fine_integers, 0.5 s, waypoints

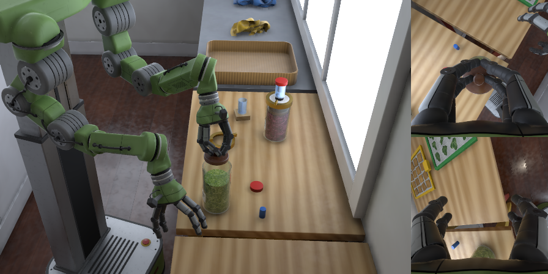R 527 -318 121, 42 -28 -86, -90 -2 -43, 116, tips 18 -66 147, 18 66 147, -18 66 147, -18 -66 147. L 561 -86 238, 31 -33 -89, -70 -71 1, 0, tips 18 8 146, 18 -5 146, -18 -18 147, -18 17 147. Base. Camera 881 -1112 1111, -26 75 -61, 94 33 0
52678,-31837,12078,-20265,21105,-7696,11620,1842,-6623,14653,1842,6597,14674,-1842,6592,14675,-1842,-6591,14676,56104,-8556,23762,26696,-10904,6298,0,1842,763,14593,1842,-535,14590,-1842,-1788,14702,-1842,1739,14653,0,0,0

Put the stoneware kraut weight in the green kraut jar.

52569,-31826,12112,-20269,21108,-7688,11623,1842,-6608,14673,1842,6623,14668,-1842,6624,14667,-1842,-6624,14667,56622,-9328,22422,26654,-11021,6505,0,1842,580,14517,1842,-237,14491,-1842,-1203,14532,-1842,1226,14535,-1,7,0
